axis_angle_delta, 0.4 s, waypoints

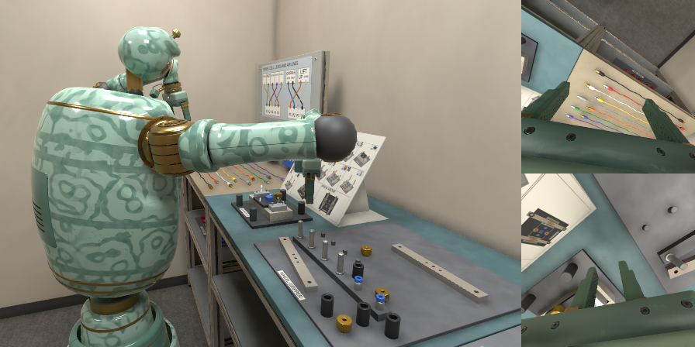R 486 -263 94, -1 -1 -100, -69 -73 1, 32. L 378 299 273, 21 0 -98, 0 100 -1, 110. Base. Camera -215 -864 388, 63 74 -24, 76 -65 0

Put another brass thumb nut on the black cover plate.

right position: -1.8 -11.8 -0.6; rotation: 0.00 0.00 1.00 28.5; gripper: 3.5
left position: 0.0 0.0 0.0; rotation: 0.98 -0.05 0.19 0.1
base: 0.0 0.0 0.0
